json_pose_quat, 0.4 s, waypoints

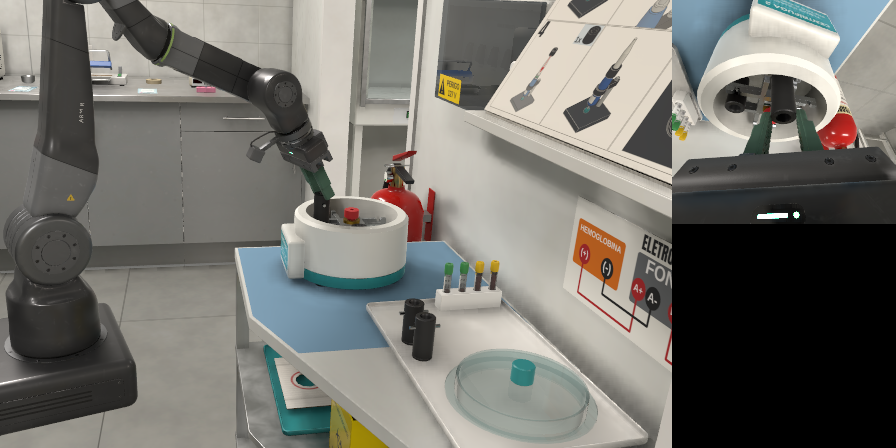R 562 -7 171, 48 5 -87, -12 99 0, 29. Base. Camera -16 -1128 532, 45 83 -32, 88 -46 5
{"arm": {"position": [0.562, -0.007, 0.171], "rotation": [0.252, -0.057, 0.966, 0.013], "gripper": 0.029}, "base": [0.000, 0.000, 0.000]}

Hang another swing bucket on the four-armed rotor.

{"arm": {"position": [0.562, -0.006, 0.160], "gripper": 0.021}}
